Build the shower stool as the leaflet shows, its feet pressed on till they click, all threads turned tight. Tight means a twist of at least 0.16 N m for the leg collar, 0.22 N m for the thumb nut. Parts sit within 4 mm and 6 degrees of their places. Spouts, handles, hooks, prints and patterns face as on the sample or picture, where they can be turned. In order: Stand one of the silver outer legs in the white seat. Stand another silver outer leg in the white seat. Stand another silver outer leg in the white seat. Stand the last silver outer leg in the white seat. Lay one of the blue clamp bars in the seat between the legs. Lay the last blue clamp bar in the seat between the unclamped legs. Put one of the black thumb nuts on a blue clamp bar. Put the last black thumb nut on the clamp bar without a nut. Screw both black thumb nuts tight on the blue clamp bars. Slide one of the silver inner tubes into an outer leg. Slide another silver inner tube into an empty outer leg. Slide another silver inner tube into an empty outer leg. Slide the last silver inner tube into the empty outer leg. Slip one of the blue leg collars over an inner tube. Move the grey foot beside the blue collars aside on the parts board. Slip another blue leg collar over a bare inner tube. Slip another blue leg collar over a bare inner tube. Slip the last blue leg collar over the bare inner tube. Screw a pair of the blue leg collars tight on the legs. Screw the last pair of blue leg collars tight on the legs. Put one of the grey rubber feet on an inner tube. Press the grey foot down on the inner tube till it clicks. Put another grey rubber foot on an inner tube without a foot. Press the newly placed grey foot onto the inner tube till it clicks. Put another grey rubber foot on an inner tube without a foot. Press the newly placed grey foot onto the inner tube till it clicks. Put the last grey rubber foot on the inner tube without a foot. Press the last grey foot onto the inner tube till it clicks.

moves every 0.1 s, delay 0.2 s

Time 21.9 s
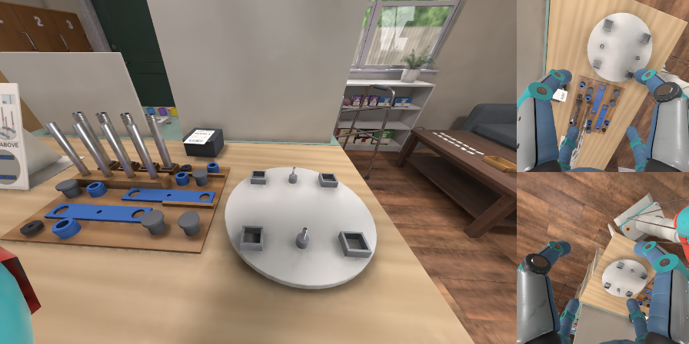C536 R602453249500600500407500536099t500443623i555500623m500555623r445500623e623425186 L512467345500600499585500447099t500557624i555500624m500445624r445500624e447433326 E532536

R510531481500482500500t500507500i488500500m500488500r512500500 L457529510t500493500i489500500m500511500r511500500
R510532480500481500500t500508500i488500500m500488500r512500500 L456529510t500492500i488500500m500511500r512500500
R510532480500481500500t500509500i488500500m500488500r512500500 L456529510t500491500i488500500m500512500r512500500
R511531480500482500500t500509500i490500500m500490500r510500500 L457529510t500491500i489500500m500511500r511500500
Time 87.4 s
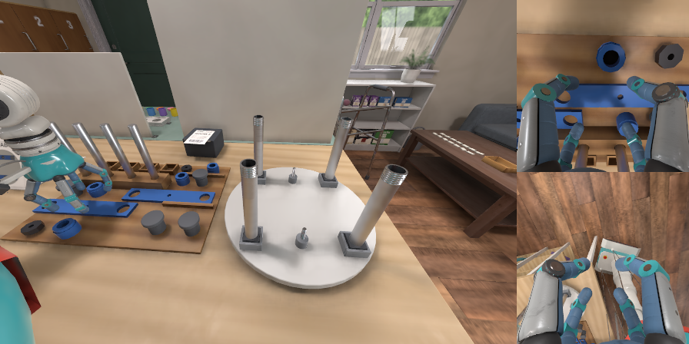C536 R617495223500600500412500452046t500470623i530500623m500530623r470500623e623443150 L399571321500600501426501433080t500547623i547500623m500453623r453500623e373453298 E532536

R499482500e502486501 L500482500e498485499
R499490500e502490500 L499490500e498492501
L499497500
hold
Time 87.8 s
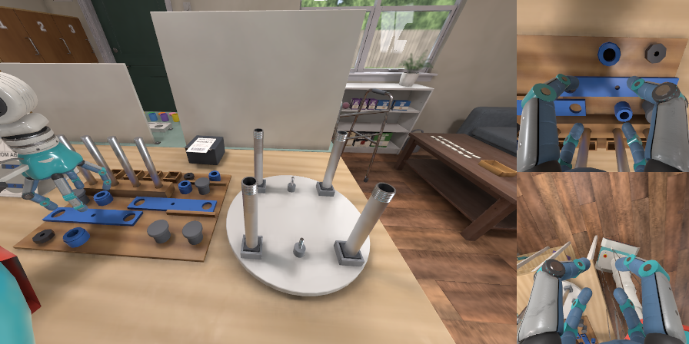C536 R617495223500600500412500452046t500470623i530500623m500530623r470500623e624445151 L399570321500600501426501433080t500547623i547500623m500453623r453500623e372453297 E532536

hold
hold
L496505501t500502500i503500500m500498500r498500500
L492512503t500503500m500497500r497500500
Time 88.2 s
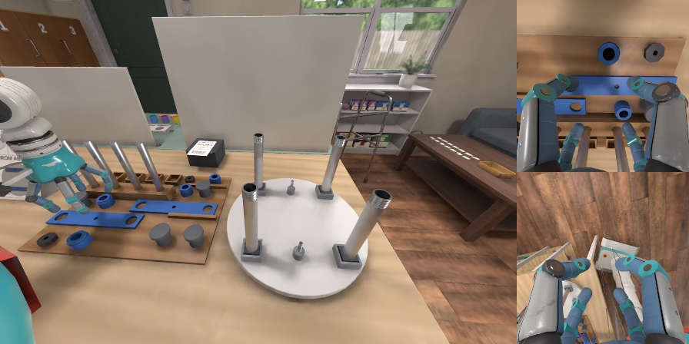C536 R617496223500600500412500452046t500470623i530500623m500530623r470500623e624446151 L399572321500600501426501433080t500547623i547500623m500453623r453500623e372455297 E532536

L492513503499501500500
L494510502
L495508502
L495508502
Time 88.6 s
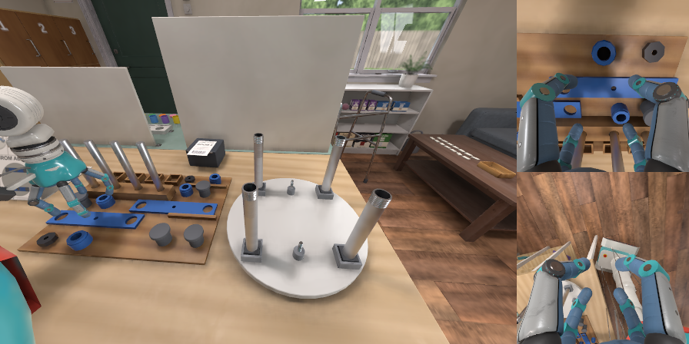C536 R617496223500600500412500452046t500470623i530500623m500530623r470500623e624446151 L396576322500600500426500433085t500549623i549500623m500451623r451500623e372458298 E532536

R500499499 L495508502e503506506
L495508502500500499500e507503510
L496508503e509501512
L496508503e511501514
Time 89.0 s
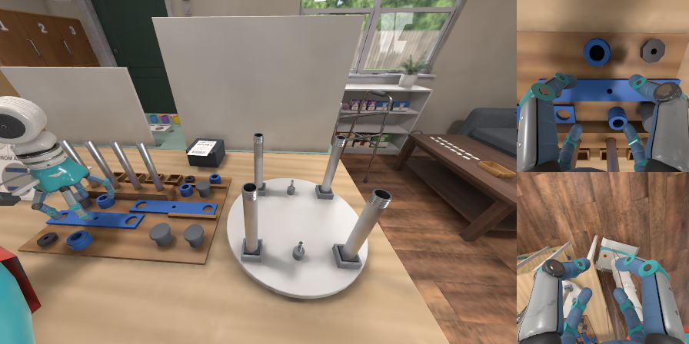C536 R617497223500600500412500452046t500470623i530500623m500530623r470500623e624446151 L394581323500600500425500433086t500550623i549500623m500450623r451500623e373462300 E532536

L495508502e514500517
L494510502e515502518
L495513501
L498516500
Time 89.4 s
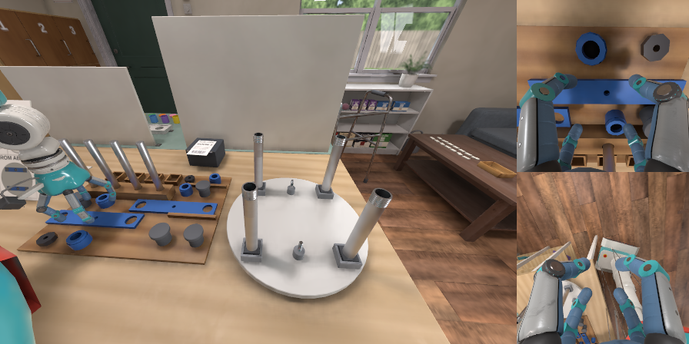C536 R617496223500600500412500452046t500470623i530500623m500530623r470500623e624446151 L392584324501600500426501433086t500550623i549500623m500450623r450500623e377462305 E532536

L499517498
L500514499
L500508500
hold
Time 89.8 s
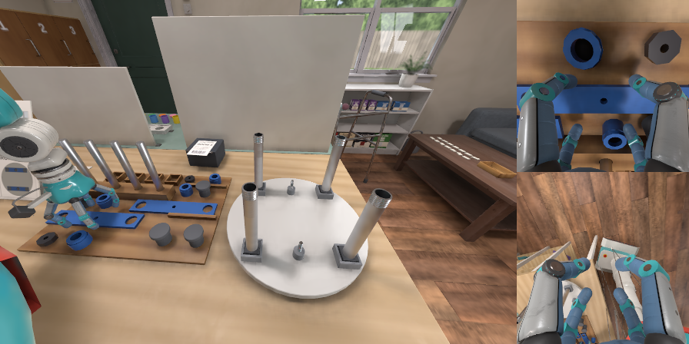C536 R617496223500600500412500452046t500470623i530500623m500530623r470500623e624446151 L391592324501600500426501433086t500550623i549500623m500450623r450500623e381468311 E532536

hold
hold
L500500499
L500502500500501500500
L500503500
